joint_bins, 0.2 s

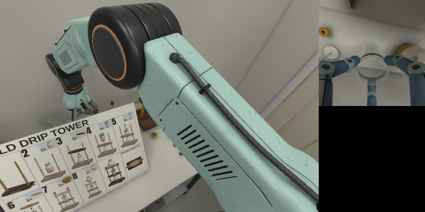R joints -17 56 64 -2 53 -53, 597 196 121, 0 1 -100, 31 95 1, 52, tips 0 -34 146, 30 17 146, -29 17 146. Torso joints 285. Base. Camera 118 194 657, 54 -43 -72, -51 -85 13

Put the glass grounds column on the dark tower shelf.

135 116 136 129 131 123 66 128 128 128 128 128 128 128 128 128 128 128 128 128
